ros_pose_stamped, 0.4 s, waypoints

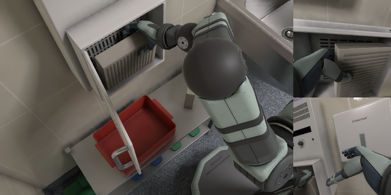R 431 -50 1282, 39 87 -31, 89 -27 37, 81, tips 13 -10 103, 18 89 104, 3 90 105, -11 90 102. L 529 229 1137, 32 54 -78, -95 18 -27, 52, tips 13 -10 104, 18 -80 105, 3 -69 105, -10 -70 102. Camera 94 478 1768, 39 -24 -89, -60 -80 -5
right_pose: {position: {x: 0.4314, y: -0.0504, z: 1.2823}, orientation: {x: -0.577, y: -0.566, z: -0.547, w: 0.216}}
right_gripper: {position: 0.0806}
right_thumb: {thumb_x: 0.0125, thumb_y: -0.0103, thumb_z: 0.1033}
right_index: {index_x: 0.0178, index_y: 0.0890, index_z: 0.1043}
right_middle: {middle_x: 0.0033, middle_y: 0.0896, middle_z: 0.1053}
right_ring: {ring_x: -0.0106, ring_y: 0.0899, ring_z: 0.1022}
left_pose: {position: {x: 0.5291, y: 0.2294, z: 1.1370}, orientation: {x: -0.634, y: 0.698, z: 0.098, w: 0.317}}
left_gripper: {position: 0.0522}
left_thumb: {thumb_x: 0.0130, thumb_y: -0.0097, thumb_z: 0.1043}
left_index: {index_x: 0.0176, index_y: -0.0796, index_z: 0.1054}
left_middle: {middle_x: 0.0035, middle_y: -0.0693, middle_z: 0.1053}
left_ring: {ring_x: -0.0103, ring_y: -0.0696, ring_z: 0.1021}

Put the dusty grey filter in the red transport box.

right_pose: {position: {x: 0.4316, y: -0.0505, z: 1.2823}, orientation: {x: -0.577, y: -0.566, z: -0.547, w: 0.215}}
left_pose: {position: {x: 0.5238, y: 0.2294, z: 1.1370}, orientation: {x: -0.632, y: 0.699, z: 0.096, w: 0.320}}
left_gripper: {position: 0.0495}
left_thumb: {thumb_x: 0.0130, thumb_y: -0.0098, thumb_z: 0.1044}
left_index: {index_x: 0.0176, index_y: -0.0798, index_z: 0.1055}
left_middle: {middle_x: 0.0035, middle_y: -0.0645, middle_z: 0.1054}
left_ring: {ring_x: -0.0103, ring_y: -0.0616, ring_z: 0.1021}
